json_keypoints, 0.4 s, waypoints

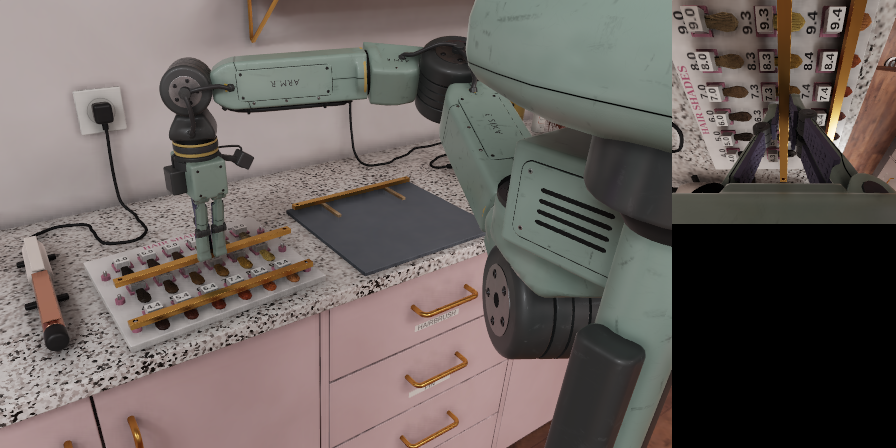R 718 147 64, -1 -1 -100, -100 1 1, 12. Base. Camera 0 416 476, 73 -52 -45, -58 -82 1
{"arm": {"points": [719.0, 148.6, 184.3, 734.1, 147.3, 64.2, 701.9, 147.5, 64.5]}, "base": [0.0, 0.0, 0.000]}

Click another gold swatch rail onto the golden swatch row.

{"arm": {"points": [717.8, 154.1, 175.2, 727.0, 153.2, 55.1, 706.6, 153.3, 55.3]}, "base": [-0.1, -0.1, 0.000]}
